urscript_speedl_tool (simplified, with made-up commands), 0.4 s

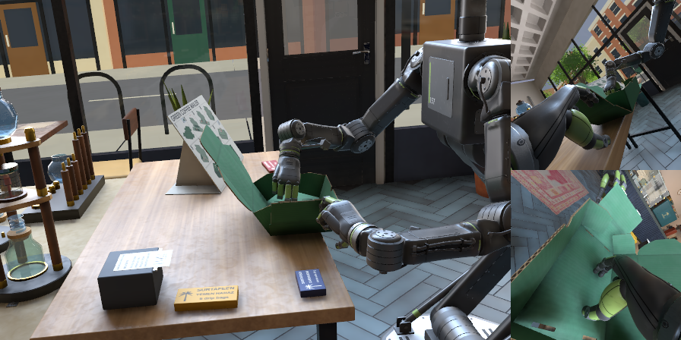R 61 532 1360, -14 99 -1, -9 -2 -100, 69, tips 14 4 124, 23 88 125, 7 88 125, -10 41 64, -21 39 58. L 145 483 1077, -29 62 73, 24 79 -57, 69, tips 15 -5 124, 24 -89 125, 6 -88 125, -10 -41 66, -22 -39 60. Base. Camera 1329, -2 29 96, 100 7 0

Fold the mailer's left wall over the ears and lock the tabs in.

right: speedl(in_tool([-0.001, 0.000, 0.001, 0.00, 0.00, 0.00]), a=5)
right: rq_move(76)
right: set_thumb([0.000, 0.000, 0.000])
right: set_index([0.000, 0.000, 0.000])
right: set_middle([0.000, 0.000, 0.000])
right: set_ring([0.000, 0.000, 0.000])
right: set_little([0.000, 0.000, 0.000])
left: speedl(in_tool([-0.009, -0.182, 0.050, -0.45, 0.52, 0.49]), a=5)
left: rq_move(70)
left: set_thumb([0.000, 0.000, 0.000])
left: set_index([0.000, 0.000, 0.000])
left: set_middle([0.000, 0.000, 0.000])
left: set_ring([0.000, 0.000, 0.000])
left: set_little([0.000, 0.000, 0.000])
set_base([0.000, 0.000, 0.000])
